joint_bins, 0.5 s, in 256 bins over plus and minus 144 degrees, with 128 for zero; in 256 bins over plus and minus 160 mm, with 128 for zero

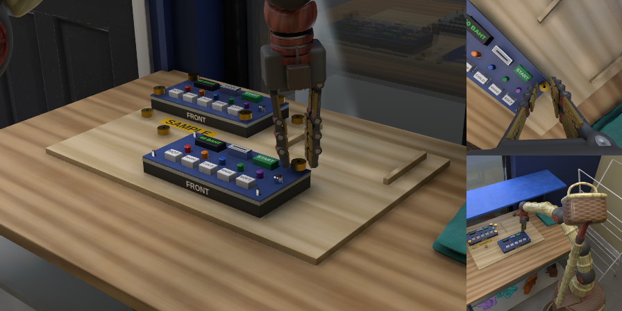R joints -23 26 25 71 -1 55 140, 674 267 78, 7 2 -100, 89 -44 6, 29. Torso joints 51. Base. Camera -6 -603 589, 49 76 -42, 83 -55 -3

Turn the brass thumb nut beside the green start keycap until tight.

128 128 128 128 128 128 72 57 128 128 128 128
